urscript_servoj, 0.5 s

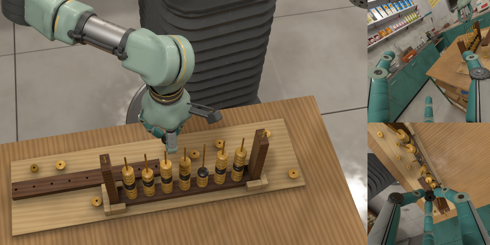R joints 118 42 -111 92 -103 107 -100, 519 -258 1099, 0 -1 -100, 38 -92 0, 21, tips 0 -17 146, 18 10 146, -15 8 145. L joints 16 35 35 118 -110 95 -149, 463 328 1140, 67 -74 -7, -74 -67 -4, 142, tips 0 82 147, 71 -41 147, -71 -41 147. Torso joints 384. Camera 1042 -401 2013, -50 17 -85, 31 95 0
servoj([2.0668, 0.7259, -1.9431, 1.6073, -1.8037, 1.8590, -1.7470]) # right
rq_move(218) # right
set_thumb([0.000, -0.017, 0.146]) # right
set_index([0.018, 0.010, 0.146]) # right
set_middle([-0.015, 0.008, 0.145]) # right
servoj([0.2713, 0.6138, 0.6075, 2.0677, -1.9147, 1.6526, -2.6071]) # left
rq_move(0) # left
set_thumb([0.000, 0.082, 0.147]) # left
set_index([0.071, -0.041, 0.147]) # left
set_middle([-0.071, -0.041, 0.147]) # left
set_torso([0.384])

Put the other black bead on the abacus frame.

servoj([1.9809, 0.5824, -1.8778, 1.6087, -1.7969, 1.7954, -1.5635]) # right
rq_move(244) # right
set_thumb([0.000, -0.014, 0.144]) # right
set_index([0.013, 0.006, 0.143]) # right
set_middle([-0.012, 0.007, 0.143]) # right
servoj([0.2707, 0.6137, 0.6088, 2.0692, -1.9140, 1.6529, -2.6067]) # left
